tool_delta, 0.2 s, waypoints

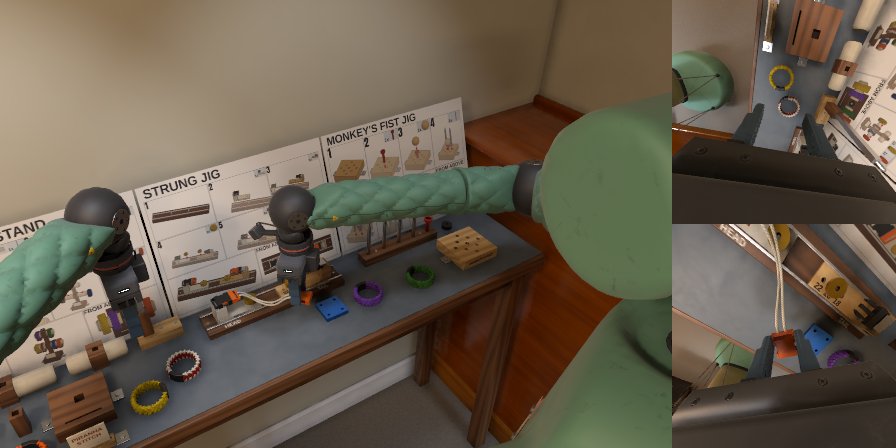R -90 779 842, -1 100 0, 19 0 98, 30. L -356 668 664, 0 100 0, -51 0 86, 54. Camera 871, -1 58 81, 100 2 0

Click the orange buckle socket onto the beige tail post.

R533565490500500438490 L500501500499501500500
